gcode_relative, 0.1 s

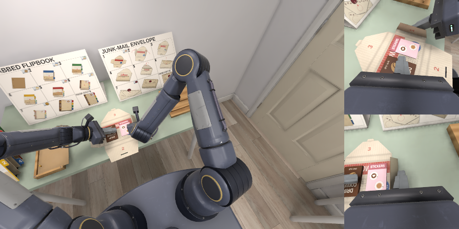R 497 -25 17, 71 0 -71, 0 -100 0, 0. L 496 106 23, 20 -72 -66, -96 -26 0, 0. Base. Camera 38 -28 703, 52 -22 -82, -39 -92 0

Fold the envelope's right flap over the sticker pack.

T1 G91 G1 X-0.9 Y0.7 Z1.8
